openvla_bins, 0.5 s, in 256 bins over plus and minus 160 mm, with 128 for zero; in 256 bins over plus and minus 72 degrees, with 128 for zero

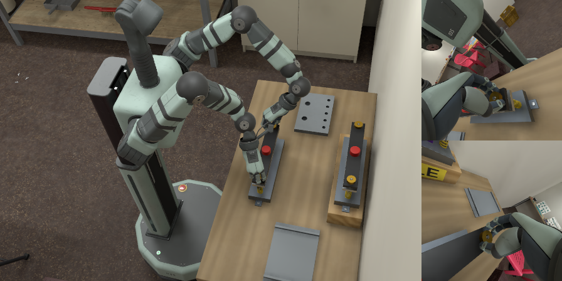R 161 121 1578, 13 60 79, 16 77 -62, 16, tips 13 23 104, 25 52 106, 6 52 105, -8 37 47. L 226 -57 1706, 13 61 78, 97 -25 4, 17, tips 16 -24 104, 21 -52 105, 4 -56 106, -8 -36 47. Base. Camera 1461, -13 -61 -78

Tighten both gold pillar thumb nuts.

128 128 128 128 128 128 4 128 128 128 127 125 125 128 128 128 128 128 128 128 128 128 128 128 128 6 127 128 128 128 127 129 128 128 128 128 128 128 128 128 128
